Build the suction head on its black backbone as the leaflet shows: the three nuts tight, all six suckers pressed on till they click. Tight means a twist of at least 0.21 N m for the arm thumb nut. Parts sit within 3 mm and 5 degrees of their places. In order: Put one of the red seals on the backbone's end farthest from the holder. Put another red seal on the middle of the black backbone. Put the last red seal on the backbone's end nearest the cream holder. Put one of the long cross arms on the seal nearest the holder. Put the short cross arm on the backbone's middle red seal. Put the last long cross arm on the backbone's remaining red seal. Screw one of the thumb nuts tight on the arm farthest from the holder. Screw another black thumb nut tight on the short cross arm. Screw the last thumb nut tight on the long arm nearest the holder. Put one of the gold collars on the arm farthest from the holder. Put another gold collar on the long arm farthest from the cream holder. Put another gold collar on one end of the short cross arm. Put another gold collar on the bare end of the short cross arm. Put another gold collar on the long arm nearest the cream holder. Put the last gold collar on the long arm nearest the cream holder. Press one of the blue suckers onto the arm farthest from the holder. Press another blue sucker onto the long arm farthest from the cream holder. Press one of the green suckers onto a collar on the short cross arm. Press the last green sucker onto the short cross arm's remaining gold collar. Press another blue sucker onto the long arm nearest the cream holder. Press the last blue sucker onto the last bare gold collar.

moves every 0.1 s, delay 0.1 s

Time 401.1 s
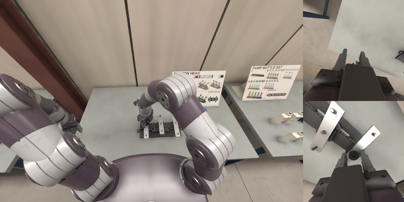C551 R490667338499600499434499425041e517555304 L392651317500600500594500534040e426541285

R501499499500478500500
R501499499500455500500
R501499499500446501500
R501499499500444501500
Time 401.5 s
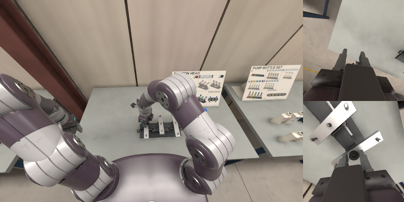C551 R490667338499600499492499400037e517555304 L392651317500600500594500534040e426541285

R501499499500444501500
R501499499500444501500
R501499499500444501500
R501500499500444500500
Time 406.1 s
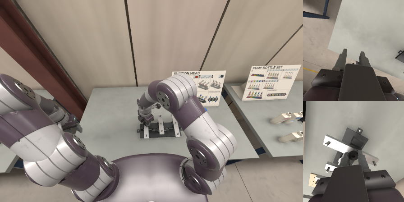C551 R490667338499600500452500588029e517555304 L392651317500600500594500534040e426541285

R500499499499557500500
R500499499500557500500
R500499499500556500500
R500499499499556500500
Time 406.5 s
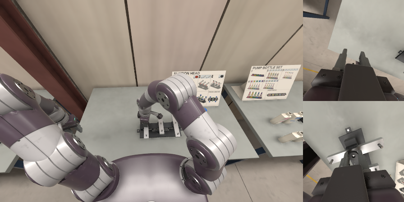C551 R490667338500600500533500594029e517555304 L392651317500600500594500534040e426541285

R500499500500556500500
R500499500500556500500
R500499500500556500500
R500499500500556500500
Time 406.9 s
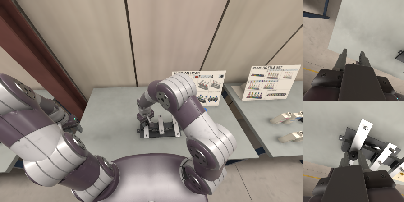C551 R490667338500600499592501538029e517555304 L392651317500600500594500534040e426541285

R501499500500556500500
R501499500500555499500
R501499500500555499500
R501499500500556499500
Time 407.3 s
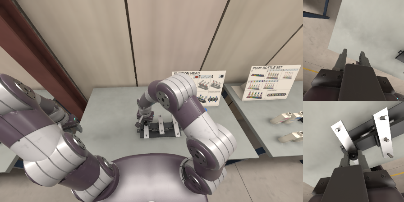C551 R490667338499600499591501458029e517555304 L392651317500600500594500534040e426541285

R501499500500556499500
R502499500500556499500
R502499500500556499500
R502499500499556499500
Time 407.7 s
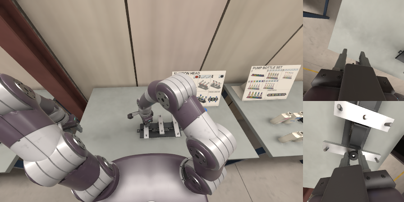C551 R490667338499600500529500404029e517555304 L392651317500600500594500534040e426541285

R502499499499556500500
R502499499500556500500
R502499499499552499515
R502499499499532500509
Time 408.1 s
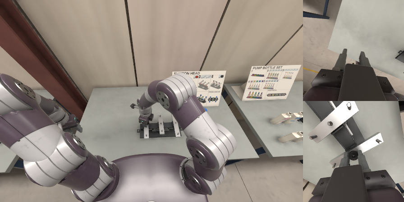C551 R490667338499600499441499419040e517555304 L393651317500600500594500534040e426541285

R501499499500512500500
hold
R501500499500496500500
R501500499500476500500
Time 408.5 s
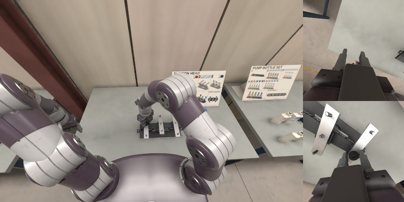C551 R490667338499600499433499425038e517555304 L392651317500600500594500534040e426541285

R501499499500455500500
R501499499500446501500
R501499499500444501500
R501499499500444501500
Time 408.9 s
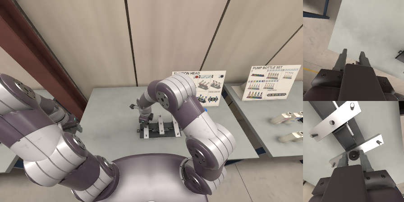C551 R490667338499600499492499400038e517555304 L392651317500600500594500534040e426541285

R501499499500444501500
R501499499500444501500
R501500499500444501500
R501500499500445501500
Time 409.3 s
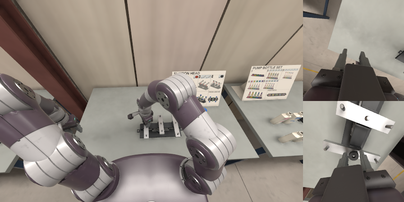C551 R490667338499600499569500428038e517555304 L392651317500600500594500534040e426541285

R501499499501445501500
R501499499501444500500
R501499499500444500500
R501499499500444500500
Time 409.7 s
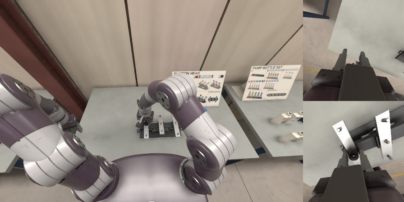C551 R490667338500600500600500502038e517555304 L392651317500600500594500534040e426541285

R501499499500445501500
R502499499500445501500
R502499499500444500500
R501500499500444500500
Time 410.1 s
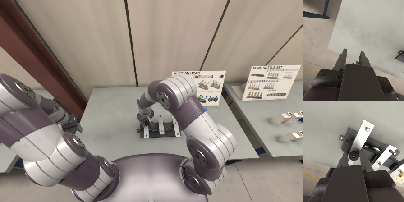C551 R490667338499600499566501575038e517555304 L392651317500600500594500534040e426541285

R500500499500444501500
R501499499500444501500
R502499499501444501500
R502499499501444501500
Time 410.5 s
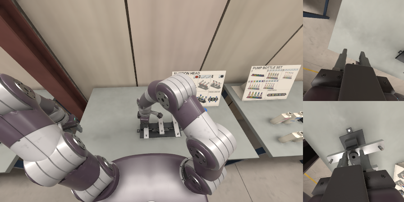C551 R490667338499600499488501599038e517555304 L392651317500600500594500534040e426541285

R501499499501444500500
R501499499500445500500
R501499499500445500500
R501499500500444501500
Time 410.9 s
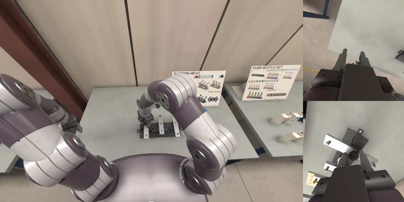C551 R490667338500600499413500549038e517556304 L392651317500600500594500534040e426541285

R501500499500444501500
R501500499500445501500
R501499499501448501500
R501499499501467501500
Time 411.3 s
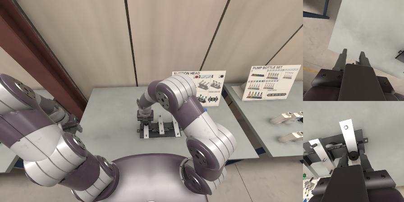C551 R490667338499600499402499478038e517556304 L392651317500600500594500534040e426541285

hold
R501499499500499500500
R501499499500500500478
hold
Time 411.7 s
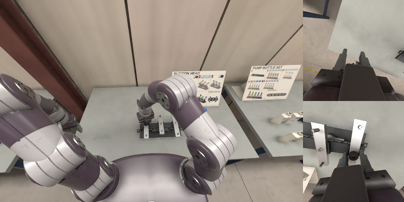C551 R490667338499600500409499459030e517555304 L392651317500600500594500534040e426541285

hold
hold
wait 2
R501499499500524500500
R501499499500547500500
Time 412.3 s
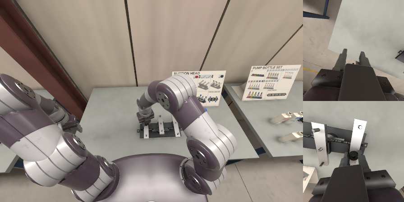C551 R490667338499600500407499463029e517555304 L392651317500600500594500534040e426541285

R501499499500555500500
R501499499500555499500
R501499499499556499500
R501499499499556499500
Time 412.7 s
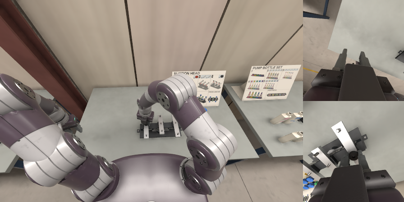C551 R490667338499600500410499543029e517555304 L392651317500600500594500534040e426541285

R501499499499556499500
R501499499499556499500
R501499499499555499500
R501499499499555499500
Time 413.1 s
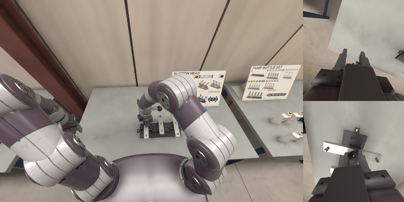C551 R490667338499600500472500596029e517555304 L392651317500600500594500534040e426541285

R501499499499556499500
R501499499499556500500
R501499499499556500500
R501499499499556500500
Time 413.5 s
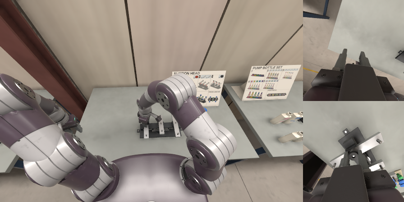C551 R490667338500600500552500586029e517555304 L392651317500600500594500534040e426541285

R501499499500556500500
R501499499500556500500
R501499499500556500500
R501499499500556500500
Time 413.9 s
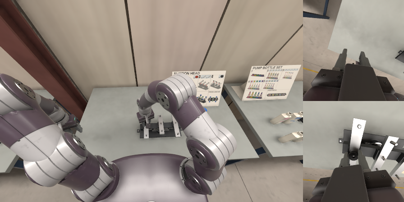C551 R490667338499600500598501518029e517555304 L392651317500600500594500534040e426541285

R501499499500556500500
R501499499499556499500
R501499499499555499500
R501499499500555499500
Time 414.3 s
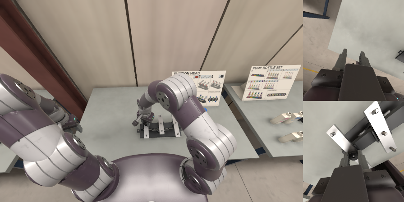C551 R490667338499600499580500439029e517555304 L392651317500600500594500534040e426541285

R501499499500556499500
R501499499499556499500
R501499499499556500500
R501499499500556500500
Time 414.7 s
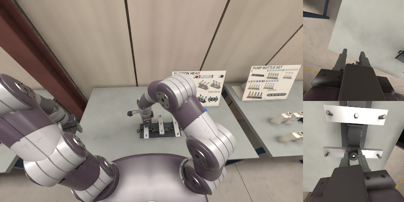C551 R490668338499600500509500400029e517555304 L392651317500600500594500534040e426541285

R501500499500556500500
R501500499499552500514
R501499499499533500509
R501499499500508500500
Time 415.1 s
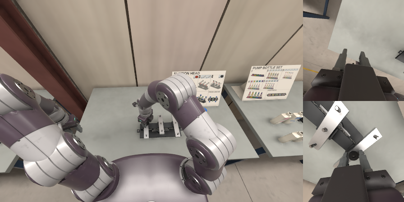C551 R490668338499600499437499423042e517556305 L392651317500600500594500534040e426541285

R501499499500478500500
R501499499500456500500
R501499499501446501500
R501500499501444501500
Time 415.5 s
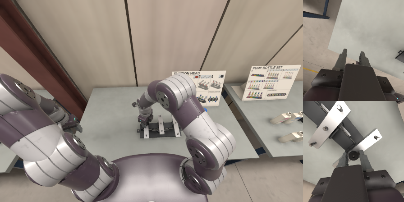C551 R490667338499600499471499404038e517555304 L392651317500600500594500534040e426541285

R501500499500444500500
R501499499500444500500
R501499499500444501500
R502499499500444501500
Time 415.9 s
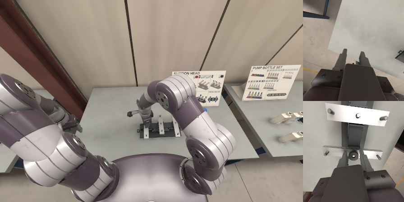C551 R490668338499600500552500415038e517556304 L392651317500600500594500534040e426541285

R502499499500444500500
R501499499500444500500
R500500499500444501500
R501500500500445501500
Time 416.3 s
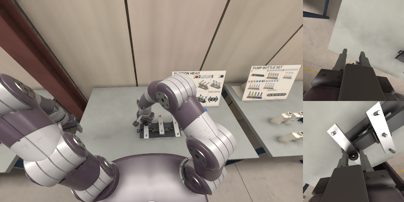C551 R490668338499600500598500482038e517556304 L392651317500600500594500534040e426541285

R502499499500445500500
R502499499500444500500
R501499499500444501500
R501499499500444501500
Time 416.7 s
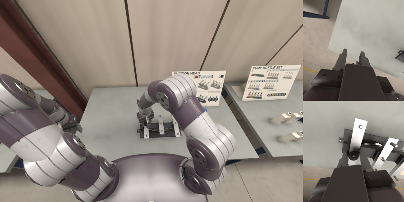C551 R490668338499600499580501561038e517556304 L392651317500600500594500534040e426541285

R501499499501444500500
R501499499501445500500
R501500499500445501500
R501500499500444501500
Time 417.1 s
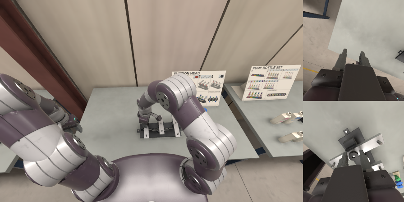C551 R490668338499600500509500600038e517556304 L392651317500600500594500534040e426541285

R501499499500444500500
R501499499500444500500
R501499499500444501500
R501499499501444501500
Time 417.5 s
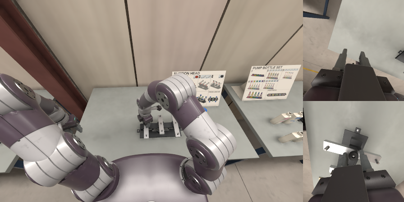C551 R490668338500600499431501573038e517556304 L392651317500600500594500534040e426541285

R502499499501445501500
R501499499500445501500
R501499499500444501500
R501500499501448500500
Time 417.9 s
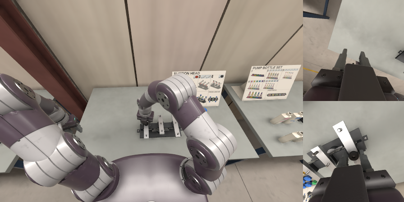C551 R490668338499600499401499488038e517556304 L392651317500600500594500534040e426541285

R501500499501468500500
R501499499500488500500
hold
R501499500500501501478
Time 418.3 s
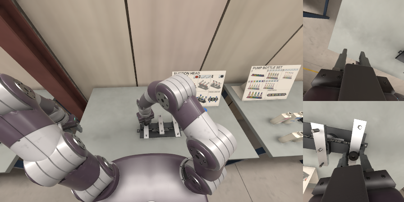C551 R490668338500600500409500459038e517556304 L392651317500600500594500534040e426541285

hold
R501499499500500500500
hold
hold
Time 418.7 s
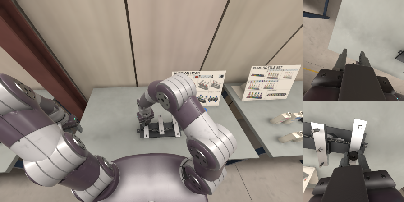C551 R490668338499600499408499460029e517556304 L392651317500600500594500534040e426541285

hold
R501499499500523500500
R501499499500547500500
R501499499500556499500
R501499499500555499500
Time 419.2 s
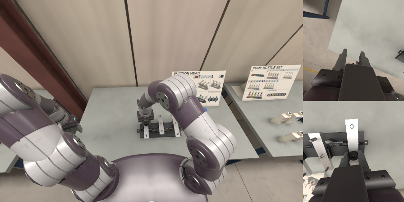C551 R490668338499600500400499503029e517556304 L392651317500600500594500534040e426541285

R501499499500556499500
R501499499499556499500
R501499499499556499500
R501499499499556499500
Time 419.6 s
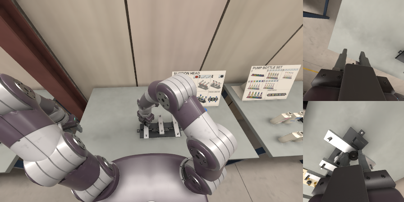C551 R490668338499600500444499583029e517556304 L392651317500600500594500534040e426541285

R501499499499555499500
R501499499499555499500
R501499499499556499500
R501499499499556500500
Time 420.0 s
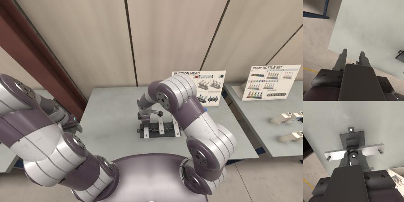C551 R490668338500600500523500597029e517556304 L392651317500600500594500534040e426541285

R501499499499556500500
R501499499499556500500
R501499499499556500500
R501499499499556500500
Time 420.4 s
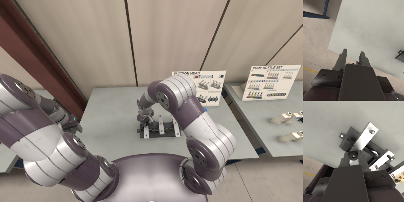C551 R490668338500600500582500557029e517556304 L392651317500600500594500534040e426541285

R501499500500556500500
R501499500500556500500
R501499500500556500500
R501499500500556500500
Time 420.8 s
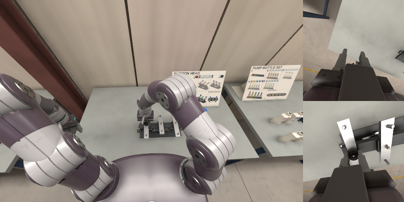C551 R490668338499600499597501477029e517556305 L392651317500600500594500534040e426541285

R501499500500555499500
R501499500500555499500
R501499499500556499500
R501499499499556499500
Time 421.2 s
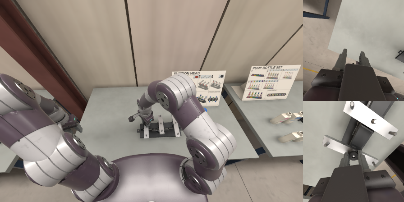C551 R490668338499600500548500413029e517556304 L392651317500600500594500534040e426541285

R501499499499556499500
R501499499499556499500
R501499499499556500500
R501499499500552500514
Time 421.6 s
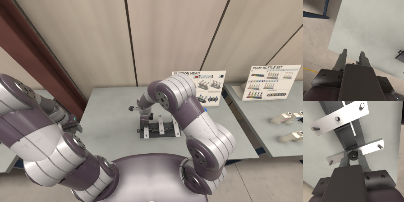C551 R490668338499600500457499409029e517556304 L392651317500600500594500534040e426541285

R501499499500532500509
R501499499499508500500
R501500499499480500500
R501500499500459500500
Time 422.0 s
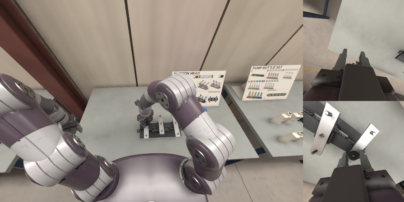C551 R490668338499600499438499422038e517556305 L392651317500600500594500534040e426541285

R501499499500450501500
R501499499500448501500
R502499499500448501500
R501499499500448501500
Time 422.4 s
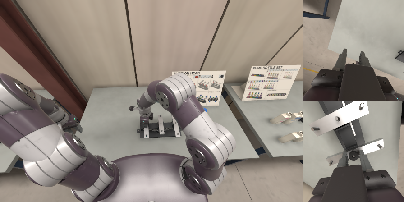C551 R490668338500600499507499400038e517556304 L392651317500600500594500534040e426541285

R501499499500448501500
R501500499500448501500
R501500499500448500500
R501499499501448500500
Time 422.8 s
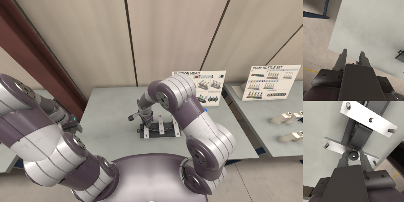C551 R490668338499600499575500434038e517556305 L392651317500600500594500534040e426541285

R501499499500449501500
R502499499500449501500
R502499499500448501500
R501499499500448500500
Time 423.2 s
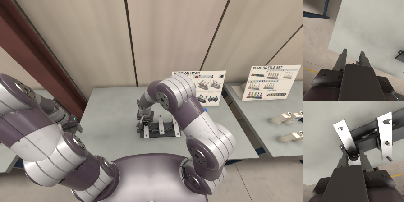C551 R490668338499600499599501515038e517556304 L392651317500600500594500534040e426541285

R501499499500448500500
R501500499500448500500
R501500499500449501500
R501499499500448501500
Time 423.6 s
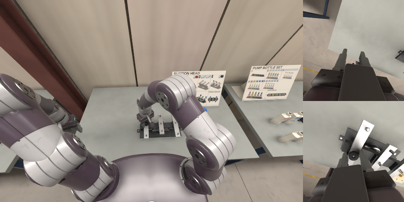C551 R490668338500600499567501574038e517556305 L392651317500600500594500534040e426541285

R501499499501448501500
R501499499501448501500
R501499499500448500500
R501499499500452500500
